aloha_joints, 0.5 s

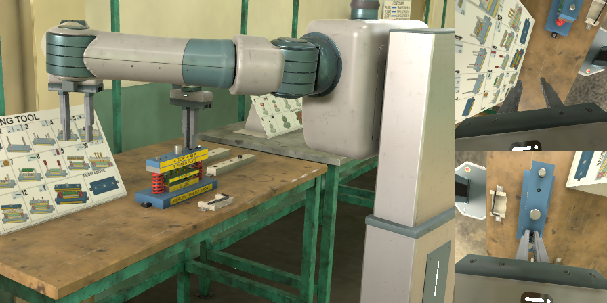R joints 75 13 -73 87 -106 102 150, 633 -7 149, 0 1 -100, 99 16 0, 10. L joints 95 54 -91 92 93 -92 -19, 638 385 229, 0 0 -100, -84 -54 0, 49. Torso joints 736. Base. Camera -672 1211 579, 66 -71 -24, -72 -69 3
[1.656, 0.938, -1.593, 1.603, 1.622, -1.611, -0.331, 0.38, 1.302, 0.234, -1.270, 1.511, -1.852, 1.777, 2.617, 0.08, 0.736, 0.000, 0.000, 0.000]

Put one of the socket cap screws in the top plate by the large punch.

[1.657, 0.939, -1.593, 1.605, 1.622, -1.612, -0.330, 0.38, 1.302, 0.233, -1.271, 1.508, -1.852, 1.778, 2.620, 0.20, 0.736, 0.000, 0.000, 0.000]
